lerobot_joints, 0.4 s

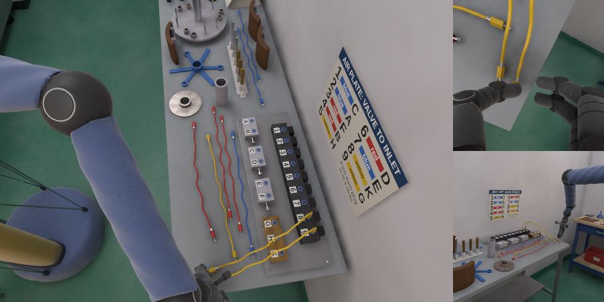R joints -33 87 -110 63 57 4 -107, -236 -1058 38, 10 -13 -99, -80 -60 0, 20, tips 0 -22 158, 15 21 160, -15 21 160. Torso joints 899. Base. Camera -268 -1113 1041, 47 6 -88, 11 -99 -1
{"j1.pos": -32.7, "j2.pos": 86.5, "j3.pos": -109.5, "j4.pos": 63.1, "j5.pos": 56.8, "j6.pos": 4.0, "j7.pos": -106.7, "grip.pos": 13, "thumb_x.pos": 0.0, "thumb_y.pos": -22.2, "thumb_z.pos": 158.4, "index_x.pos": 15.2, "index_y.pos": 20.6, "index_z.pos": 160.1, "middle_x.pos": -15.2, "middle_y.pos": 20.5, "middle_z.pos": 160.4, "t1.pos": 899.0, "forward.pos": 0.0, "left.pos": 0.0, "turn_left.pos": 0.0}

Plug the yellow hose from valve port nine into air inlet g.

{"j1.pos": -29.6, "j2.pos": 88.4, "j3.pos": -107.0, "j4.pos": 65.8, "j5.pos": 50.1, "j6.pos": 8.0, "j7.pos": -101.9, "grip.pos": 13, "thumb_x.pos": 0.0, "thumb_y.pos": -22.6, "thumb_z.pos": 158.9, "index_x.pos": 15.2, "index_y.pos": 21.3, "index_z.pos": 160.3, "middle_x.pos": -15.2, "middle_y.pos": 21.3, "middle_z.pos": 160.5, "t1.pos": 899.0, "forward.pos": 0.0, "left.pos": 0.0, "turn_left.pos": 0.0}
